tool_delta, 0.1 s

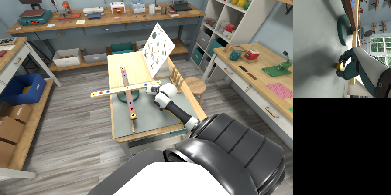R 47 633 548, 17 79 59, -96 0 28, 28, tips 15 23 125, 24 65 126, 6 65 125, -10 40 66, -21 39 60. Base. Head -37 52. Camera 668, 0 78 62, 100 0 0

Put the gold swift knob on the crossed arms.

R500500500500500500499t500499500i500500500m500496500r500500499l500500500 B500500500
